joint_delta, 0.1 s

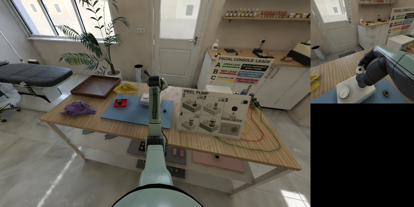R joints -3 45 87 -12 -83 64, 870 31 190, 48 38 -79, 62 -79 0, 25, tips 20 32 149, 31 76 151, 8 76 150, -14 51 68. Torso joints 553. Camera 114 4 691, 75 3 -66, 4 -100 0

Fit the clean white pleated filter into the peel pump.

R506500493511501503485t502514497i499493498m500495499r500499500
